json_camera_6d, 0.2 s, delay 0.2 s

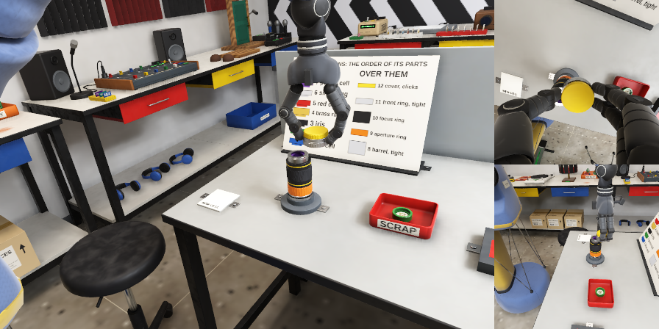R 155 -72 786, 12 89 43, 92 6 -38, 50, tips 0 -37 176, 15 36 178, -15 36 178. Camera 468, -12 -90 -43
{"arm": {"position": [0.155, -0.072, 0.786], "rotation": [0.370, -0.446, 0.815, 0.921, 0.064, -0.383], "gripper": 0.050, "thumb": [0.000, -0.037, 0.176], "index": [0.015, 0.036, 0.178], "middle": [-0.015, 0.036, 0.178]}}

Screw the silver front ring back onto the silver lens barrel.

{"arm": {"position": [0.111, -0.058, 0.771], "rotation": [0.049, -0.430, 0.902, 0.992, -0.082, -0.093], "gripper": 0.035, "thumb": [0.000, -0.019, 0.171], "index": [0.015, 0.021, 0.174], "middle": [-0.015, 0.023, 0.175]}}
